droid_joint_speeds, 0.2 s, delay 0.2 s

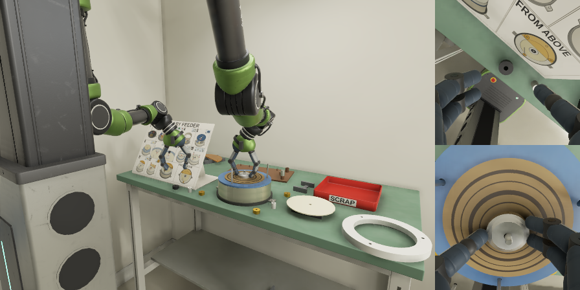R joints -16 27 56 39 -82 87, 581 -4 92, 1 -2 -100, 24 -97 2, 42, tips 0 -31 145, 12 28 146, -12 29 146. L joints 16 -4 97 38 -80 108, 469 264 103, 0 -1 -100, 59 -81 0, 60, tips 0 39 146, 12 -38 147, -12 -38 147. Torso joints 826. Base. Camera -277 -501 409, 79 58 -20, 59 -81 -1

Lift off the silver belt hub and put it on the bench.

[0.00, -0.06, 0.40, -0.02, -0.27, 0.21, 0.78, 0.000, 0.000, 0.000, 0.000, 0.000, 0.000, 0.000, 0.000, 0.000, 0.00, 0.00, 0.00, 0.00, 0.00, 0.00, 0.52, 0.000, 0.000, 0.000, 0.000, 0.000, 0.000, 0.000, 0.000, 0.000, 0.000, 0.000, 0.000, 0.00]
